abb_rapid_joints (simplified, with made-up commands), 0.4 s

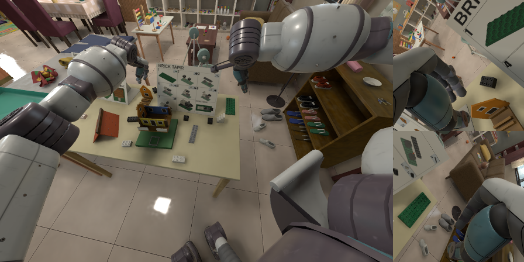R joints 132 81 -111 134 50 -105 75, 519 -477 284, -25 -35 -90, 82 -57 0, 14, tips 22 34 153, 23 82 155, 9 54 92. L joints 99 3 -73 49 48 -56 1, 997 -108 170, 22 26 -94, -75 67 1, 26, tips 22 -34 154, 33 -80 155, 9 -81 155. Torso joints 463. Base. Head -30 55. Camera 188 -37 651, 50 -29 -82, -50 -87 0
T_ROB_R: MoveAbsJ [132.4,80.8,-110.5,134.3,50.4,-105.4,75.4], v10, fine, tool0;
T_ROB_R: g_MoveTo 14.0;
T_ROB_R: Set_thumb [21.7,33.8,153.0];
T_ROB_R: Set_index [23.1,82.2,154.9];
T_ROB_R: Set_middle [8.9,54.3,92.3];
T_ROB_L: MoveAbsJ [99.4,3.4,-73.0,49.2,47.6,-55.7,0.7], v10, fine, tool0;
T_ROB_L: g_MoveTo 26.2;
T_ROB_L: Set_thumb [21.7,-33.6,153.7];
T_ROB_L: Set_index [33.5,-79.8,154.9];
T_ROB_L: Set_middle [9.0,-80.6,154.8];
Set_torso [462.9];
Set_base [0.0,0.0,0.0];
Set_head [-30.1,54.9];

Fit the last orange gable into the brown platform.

T_ROB_R: MoveAbsJ [132.4,80.9,-110.5,134.3,50.4,-105.3,75.3], v10, fine, tool0;
T_ROB_R: g_MoveTo 13.9;
T_ROB_R: Set_thumb [21.7,33.9,153.0];
T_ROB_R: Set_index [23.1,82.0,154.9];
T_ROB_R: Set_middle [8.9,54.4,92.5];
T_ROB_L: MoveAbsJ [98.3,1.9,-75.3,47.5,42.1,-52.4,1.9], v80, fine, tool0;
T_ROB_L: g_MoveTo 13.9;
T_ROB_L: Set_thumb [21.7,-41.9,152.2];
T_ROB_L: Set_index [33.5,-74.7,153.9];
T_ROB_L: Set_middle [9.0,-73.8,153.8];
Set_base [0.0,0.1,0.0];
